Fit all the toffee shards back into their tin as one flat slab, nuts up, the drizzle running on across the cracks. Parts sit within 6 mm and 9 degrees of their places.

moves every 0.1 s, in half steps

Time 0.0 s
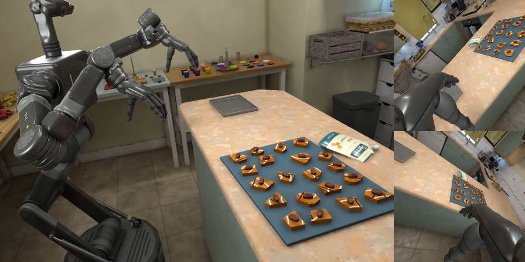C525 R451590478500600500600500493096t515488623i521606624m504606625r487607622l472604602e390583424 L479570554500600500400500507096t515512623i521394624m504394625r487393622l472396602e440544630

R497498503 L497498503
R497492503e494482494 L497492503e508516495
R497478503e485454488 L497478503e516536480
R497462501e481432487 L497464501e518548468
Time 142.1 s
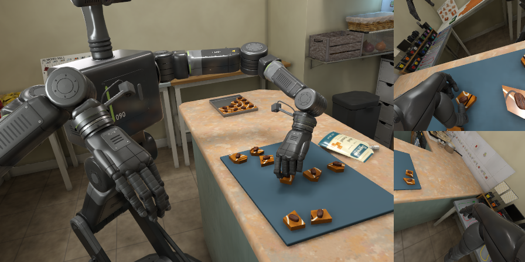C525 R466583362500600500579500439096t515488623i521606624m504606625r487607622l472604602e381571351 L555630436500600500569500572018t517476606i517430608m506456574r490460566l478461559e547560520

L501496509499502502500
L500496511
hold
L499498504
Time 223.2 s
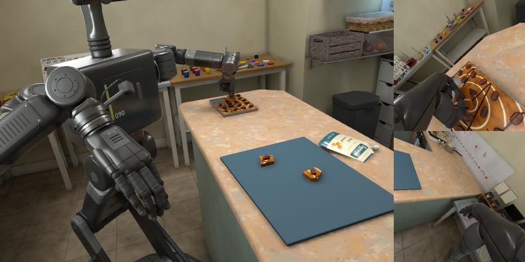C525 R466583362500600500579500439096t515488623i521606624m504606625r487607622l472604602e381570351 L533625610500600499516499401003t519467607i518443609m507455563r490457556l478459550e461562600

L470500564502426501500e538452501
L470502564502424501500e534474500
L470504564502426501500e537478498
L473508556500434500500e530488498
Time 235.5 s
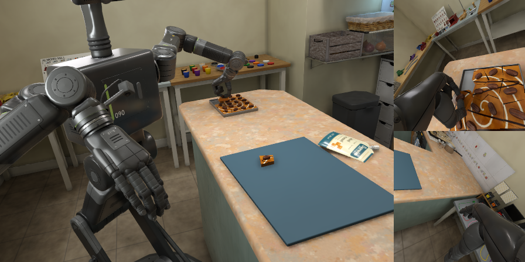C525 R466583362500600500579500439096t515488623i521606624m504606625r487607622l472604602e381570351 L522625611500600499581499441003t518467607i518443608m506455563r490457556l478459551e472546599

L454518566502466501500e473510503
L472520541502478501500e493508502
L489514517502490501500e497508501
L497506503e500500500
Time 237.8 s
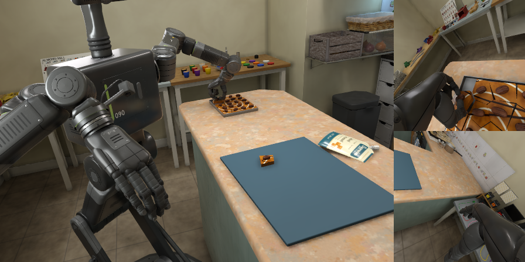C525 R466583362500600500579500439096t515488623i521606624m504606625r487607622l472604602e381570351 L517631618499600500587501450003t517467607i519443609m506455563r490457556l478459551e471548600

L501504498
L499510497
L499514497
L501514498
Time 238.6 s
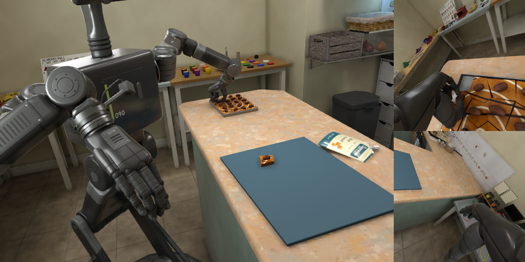C525 R466583362500600500579500439096t515488623i521606624m504606625r487607622l472604602e381570351 L517635618498600501586502449003t517467607i519443609m506455563r490457556l478459551e473549600

hold
L501498498502494501500
L501498496503490499500
L501498496503486499500
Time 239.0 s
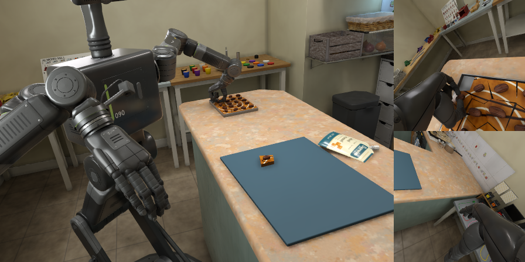C525 R466583362500600500579500439096t515488623i521606624m504606625r487607622l472604602e381570351 L517635618498600502588502452003t517467607i519443609m506455563r490457556l478459551e473549600

L501498496501488498500
L501498498500492500500
L501498498
hold
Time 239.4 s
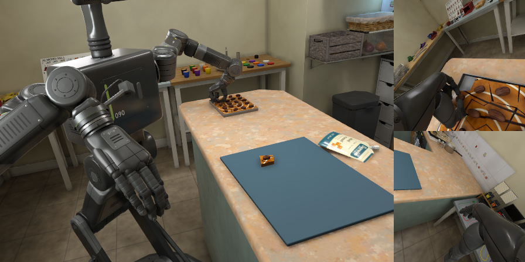C525 R466583362500600500579500439096t515488623i521606624m504606625r487607622l472604602e381570351 L517635618499600502590502457003t517467607i519443609m506455563r490457556l478459551e474550600

hold
L501500498t500496498i500505497
Lt501500500i500501500
Lt500501500i500499500
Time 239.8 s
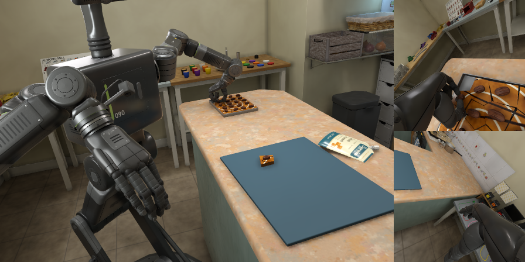C525 R466583362500600500579500439096t515488623i521606624m504606625r487607622l472604602e381570351 L517635618499600502590502457003t517467607i518442609m506455563r490457556l478459551e474550600

L501498498t500502500i500498500
L501496498t500503500i500497500
L501492498t500503500i500497500
L499480497t499508501i499491499m500501504r500502503l500500502
L502468494500502500500t499507500i498490500m500501506r500503504l500501503
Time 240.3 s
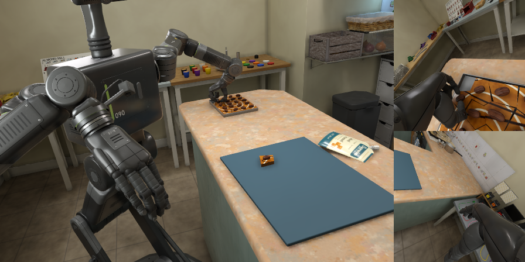C525 R466583363500600500579500439096t515488623i521606624m504606625r487607622l472604602e381570351 L517634618499600502590502457011t517472607i518437608m506456563r490457557l478459551e473549600

L515462478500514500500t500504499i499493499m500500506r500502507l501502506e494492500
L532462459500530500500m500500506e503492499
L550468438499550502500m500500506r500501503l500500503e516492497
L562476423499564502500r500500502l500500502e532492495
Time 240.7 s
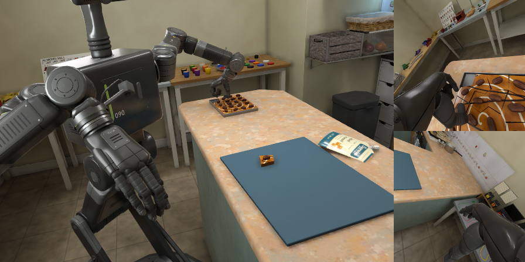C525 R466583362500600500579500439096t515488623i521606624m504606625r487607622l472604602e381570351 L522627612499600502582502442018t517476606i517430607m506456572r490460563l479460557e474547599

L568488412499570502500r500500502l500500502e536494494
L567494410500572500500r500500502e539498493
L567496410499572502500e541502494
L565496411497572501500r500500501e541504492
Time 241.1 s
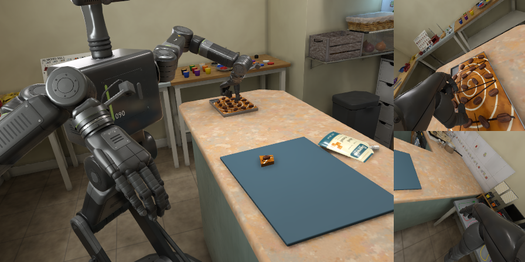C525 R466583362500600500579500439096t515488623i521606624m504606625r487607622l472604602e381570351 L535625596499600502546503411018t517476606i517430607m506456574r490460566l478460559e481547598

L561498407497572501500e541506492
L557500408498572499500
L555498407498574499500
L551498406500574500500
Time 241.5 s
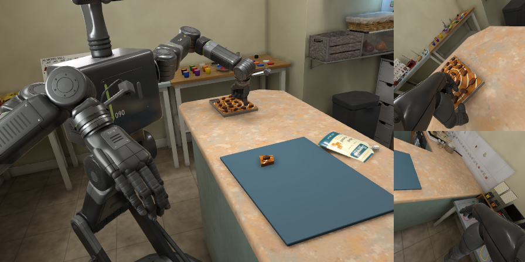C525 R466583362500600500579500439096t515488623i521606624m504606625r487607622l472604602e381570351 L547626579499600501499501400018t517476606i517430607m506456574r490460566l478460559e489548596

L548498403500574500500
L542498402497574501500
L538498403497574501500
L531498403498574499500
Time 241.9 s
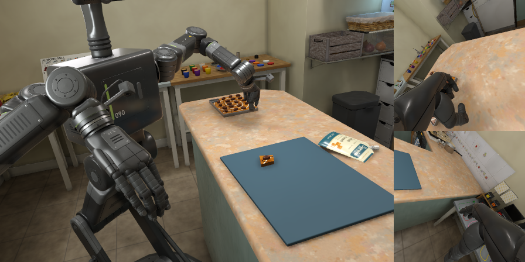C525 R466583362500600500579500439096t515488623i521606624m504606625r487607622l472604602e381570351 L555625560499600501451500413018t517476606i517430607m506456574r490460566l478460559e496549594

L527498401498574499500e522512491
L522498399498574499500e520516492
L518498398498574499500e523510489
L511498400498574499500e521510489
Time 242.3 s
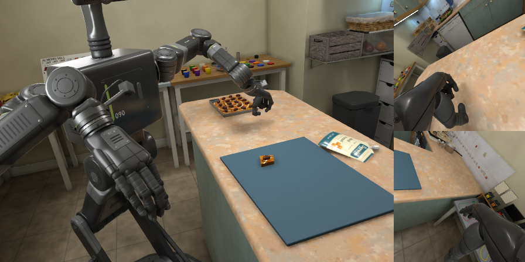C525 R466583362500600500579500439096t515488623i521606624m504606625r487607622l472604602e381570351 L560625541499600501416500446018t517476606i517430607m506456574r490460566l478460559e501551592

L505498398499574502500e522508491
L501498398498574499500
L495498396498574499500
L492500395498574499500
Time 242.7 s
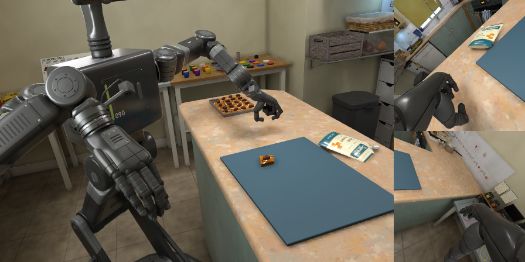C525 R466583362500600500579500439096t515488623i521606624m504606625r487607622l472604602e381570351 L560625522500600501400500493018t517476606i517430607m506456574r490460566l478460559e506553589

L487498395497574501500
L483498394497574501500
L481498395498572499500
L476500396498572499500
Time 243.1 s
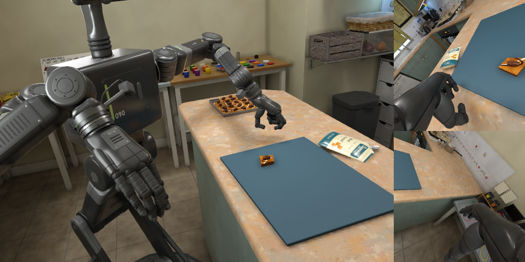C525 R466583362500600500579500439096t515488623i521606624m504606625r487607622l472604602e381570351 L557625502499600500409499541018t517476606i517430607m506456574r490460566l478460559e513556585

L473498394498572499500
L471498394500574500500
L469502393500572500500
L469506397498570499500
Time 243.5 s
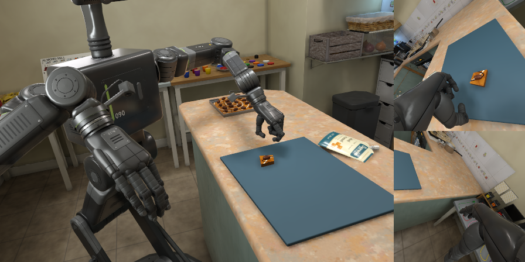C525 R466583362500600500579500439096t515488623i521606624m504606625r487607622l472604602e381570351 L552625481500600501438499579018t517476606i517430607m506456574r490460566l478460559e523561576

L472510409498562499500
L476514425498552499500e541520445
L482520449500536500500
L489520471500520500500
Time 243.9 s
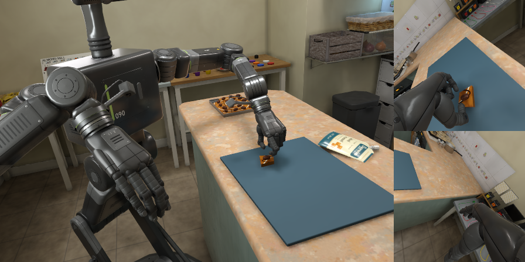C525 R466583362500600500579500439096t515488623i521606624m504606625r487607622l472604602e381570351 L547628466500600500470500595018t517476606i517430607m506456574r490460566l478460559e531566566

L495514490
hold
hold
hold
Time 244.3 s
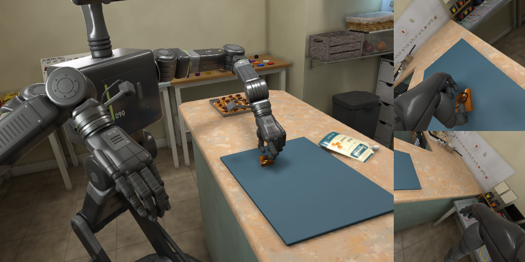C525 R466583362500600500579500439096t515488623i521606624m504606625r487607622l472604602e381570351 L547630465500600500473500596018t517476606i517430607m506456574r490460566l478460559e532567564

hold
hold
hold
L499500504
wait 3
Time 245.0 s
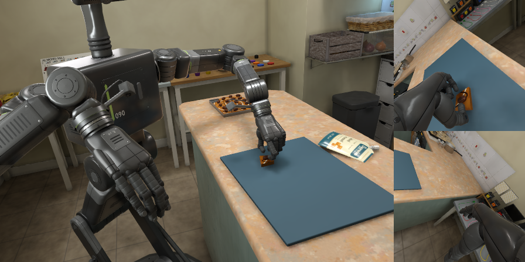C525 R466583362500600500579500439096t515488623i521606624m504606625r487607622l472604602e381570351 L547631465500600500473500596018t517476606i517430607m506456574r490460566l478460559e532567564

L501508503t500497500i500502500
L503516503500502500500t500495500i500504500
L503518503i500504500
Li500504500
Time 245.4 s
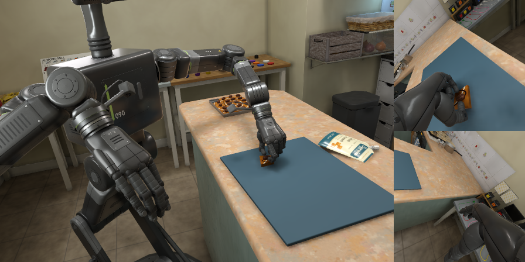C525 R466583362500600500579500439096t515488623i521606624m504606625r487607622l472604602e381570351 L547633465500600500474500596012t517472606i517434607m506456574r490460566l478460559e532567564

Lt500498500i500504500
Li500504500
Lt500498500i500505500
Lt500497500i500505500
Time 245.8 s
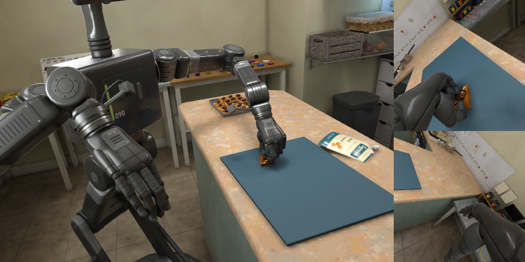C525 R466583362500600500579500439096t515488623i521606624m504606625r487607622l472604602e381570351 L547633465500600500474500596007t517469606i518439608m506456574r490460566l478460559e532567564

Lt500497500i500505500
Lt500497500i500505500
Lt500497500i500505500
L500492500t500500499i500501499
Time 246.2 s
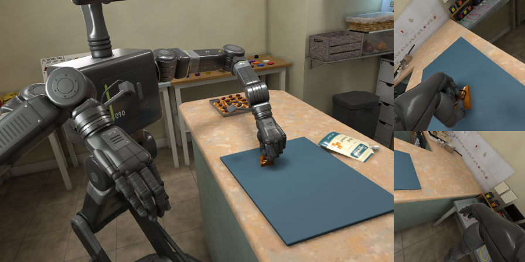C525 R466583362500600500579500439096t515488623i521606624m504606625r487607622l472604602e381570351 L547633465500600500474500596003t517467607i518442609m506456574r490460566l478460559e532567564

L500482500t501497497i501504497m500500498r500500498l501500499
L505466517t501494496i501506495m500500497r500500497l501500497
L513456545500496500500m500500497r500500497
L525458584500494500500t500497498i501505497m500500497r500500497l501500498
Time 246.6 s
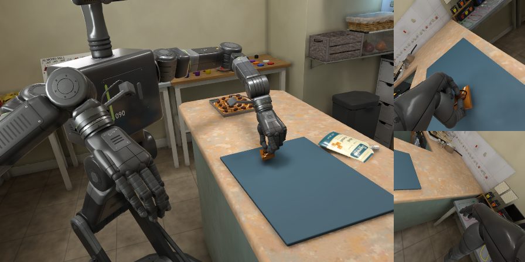C525 R466583362500600500579500439096t515488623i521606624m504606625r487607622l472604602e381570351 L549627470500600500472500596002t518467606i518442608m506456571r490460563l479460556e530565568

L533470614500494500500t500498498i501504498m500500497r500500497l500500498
L540482636500494500500m500500497r500500497l500500498
L540492647500492500500m500500497r500500497l500500498
L538498646500492500500m500500497r500499497l500499498
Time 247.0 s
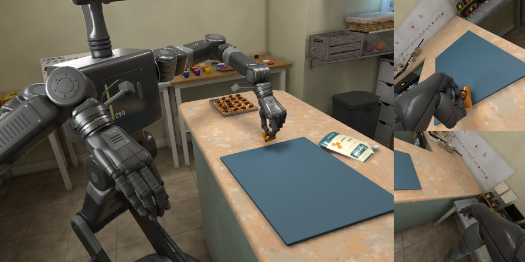C525 R466583362500600500579500439096t515488623i521606624m504606625r487607622l472604602e381570351 L556624496500600500468500595002t518467606i519442608m506456567r490460559l479460554e515557583

L535500649500492500500e416468555
L528500646500494500500m500500497l500499498e416478548
L521498648500492500500
L512498649502492501500m500499498r500499499l500499499
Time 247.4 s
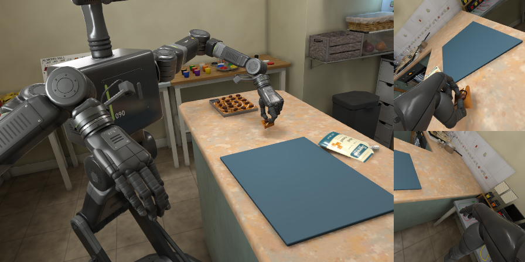C525 R466583362500600500579500439096t515488623i521606624m504606625r487607622l472604602e381570351 L561624525500600499462501593003t518467606i519442608m506456564r490459558l478459552e499551593

L503500650502492501500
L493500648500492500500
L483498647500492500500r499499499
L473498645502492501500
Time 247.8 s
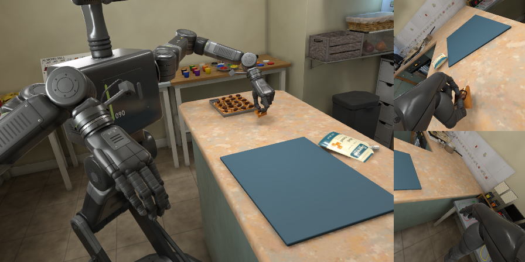C525 R466583362500600500579500439096t515488623i521606624m504606625r487607622l472604602e381570351 L559624554500600499457501590003t518467606i519442608m506455563r490458557l478458552e484550598

L463498642502492501500
L451500640502492501500
L440498636502492501500r500499499
L433498631502492501500l500500499
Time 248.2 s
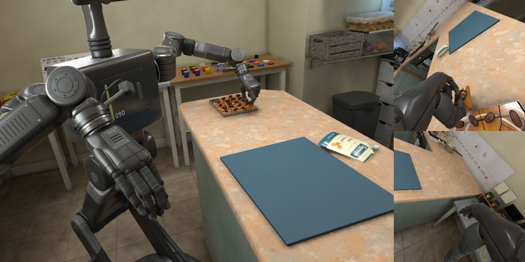C525 R466583363500600500579500439096t515488623i521606624m504606625r487607622l472604602e381570351 L549624581500600500452500588003t518467606i519442608m506455563r490457556l478458551e470551600

L425498630502492501500t500497498
L420498626500492500500
L413498622500492500500
L410498618502492501500i501505497
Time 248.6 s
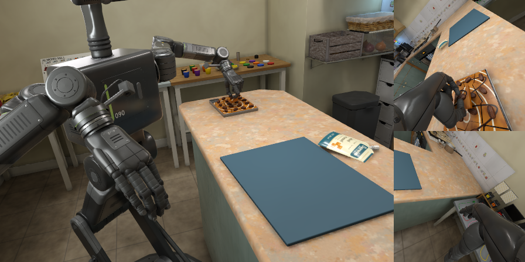C525 R466583362500600500579500439096t515488623i521606624m504606625r487607622l472604602e381570351 L533624606501600499448501585003t518467606i519442608m506455563r490457556l478458551e457554600

L407500615501494503500t500496498i501506497
L413506604501494503500t500496497e479514499
L425512590499494502500t500495497e490516498
L444516565502496501500i501507496e494512498
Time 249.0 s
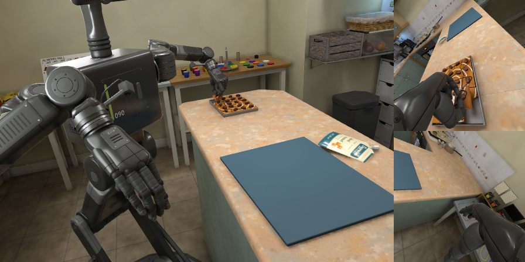C525 R466583362500600500579500439096t515488623i521606624m504606625r487607622l472604602e381570351 L517626625500600499444501583003t518467606i519442608m506455563r490457556l478458551e452557599

L466518541502498501500t500492496i502509496
L485514518
Li501509496
L499500497
